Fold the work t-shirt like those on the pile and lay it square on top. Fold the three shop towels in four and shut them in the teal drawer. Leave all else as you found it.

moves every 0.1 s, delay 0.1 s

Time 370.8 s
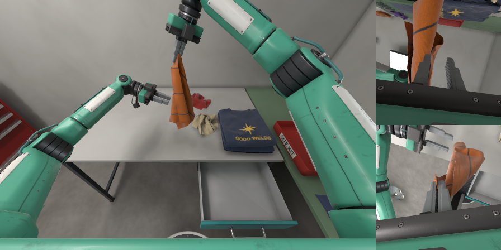C544 R488548385465593487587538533002e569536334 L478596391594531484517500599027e388591315 E500545

L508500498
hold
L501499499
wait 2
L503500497
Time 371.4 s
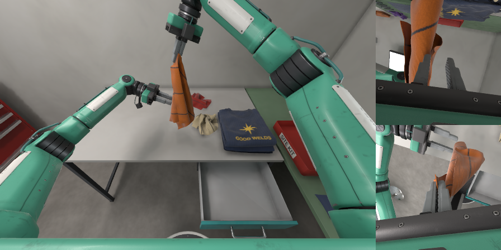C544 R488548385465593487587538533002e569536334 L481596391594531484517500599027e389591316 E500545

L505502496
L506502496
L508501497500500500494
L508501498
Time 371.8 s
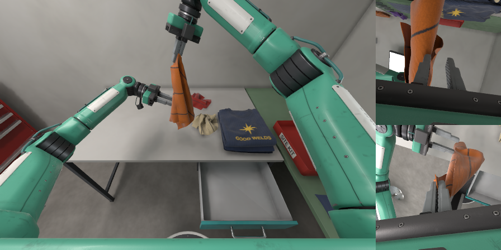C544 R488548385465593487587538533002e569536334 L482597391594531484517500599027e389592316 E500545

L508501498500500500489
L508501498
L508501499
L507501500
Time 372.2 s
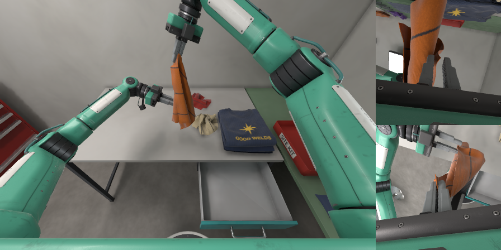C544 R488548385465593487587538533002e569536334 L485598390594531484517500599016e391592316 E500545

L507501501
hold
hold
hold
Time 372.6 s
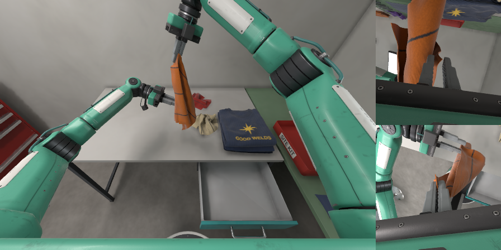C544 R488548385465593487587538533002e569536334 L487599391594531484517500599016e392593317 E500545

hold
hold
hold
hold
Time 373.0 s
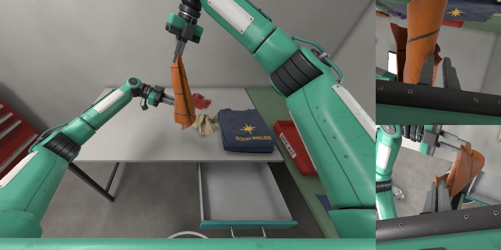C544 R488548385465593487587538533002e569536334 L487599391594531484517500599016e392593317 E500545

hold
hold
hold
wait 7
L501499498500500501493
